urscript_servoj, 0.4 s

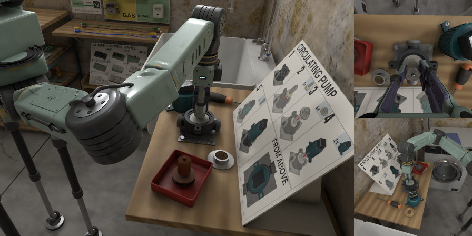R joints 23 103 -74 107 -73 101 -108, 610 243 83, 0 0 -100, -27 96 0, 30. Torso joints 602. Base. Camera 790 -364 511, -31 74 -60, 92 40 2
servoj([0.4072, 1.7934, -1.2903, 1.8710, -1.2698, 1.7630, -1.8924])
rq_move(191)
set_torso([0.602])
set_base([0.000, 0.000, 0.0000])

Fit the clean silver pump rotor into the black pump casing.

servoj([0.4081, 1.7897, -1.2947, 1.8754, -1.2753, 1.7588, -1.8914])
rq_move(152)
